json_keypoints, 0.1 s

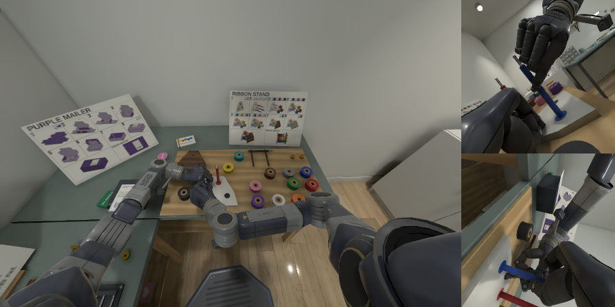R 440 33 93, 82 -28 -50, 32 95 0, 0, tips 15 37 123, 16 57 125, 7 44 64, -9 41 57, -21 41 52. L 485 23 29, -17 -63 -76, 21 73 -65, 0, tips 21 -44 80, 17 -47 124, 6 -44 75, -10 -40 66, -23 -38 59. Base. Camera 109 -12 644, 67 -10 -73, -15 -99 0
{"right": {"points": [341.7, 66.4, 152.7, 437.1, 23.7, 92.9, 443.5, 42.7, 92.8], "thumb": [14.9, 37.3, 123.5], "index": [16.0, 56.8, 124.7], "middle": [6.7, 44.4, 64.4], "ring": [-9.5, 40.9, 57.4], "little": [-21.2, 40.6, 52.1]}, "left": {"points": [504.5, 98.8, 120.1, 486.6, 30.7, 22.5, 482.5, 16.0, 35.5], "thumb": [21.3, -44.0, 80.2], "index": [17.4, -46.5, 124.0], "middle": [5.9, -43.6, 74.7], "ring": [-9.8, -40.3, 66.0], "little": [-22.7, -38.5, 59.4]}, "base": [0.0, 0.0, 0.000]}

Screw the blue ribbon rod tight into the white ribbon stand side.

{"right": {"points": [345.8, 78.1, 152.3, 435.7, 24.8, 92.4, 444.2, 43.0, 92.3], "thumb": [21.2, 76.1, 100.8], "index": [25.0, 18.9, 100.7], "middle": [6.6, 45.4, 62.2], "ring": [-9.6, 41.0, 57.3], "little": [-21.2, 41.6, 51.6]}, "left": {"points": [503.7, 98.4, 109.8, 485.6, 31.8, 11.1, 481.5, 16.9, 23.9], "thumb": [21.0, -43.9, 79.8], "index": [19.3, -36.1, 119.1], "ring": [-10.2, -40.5, 65.6], "little": [-22.7, -38.5, 59.3]}}
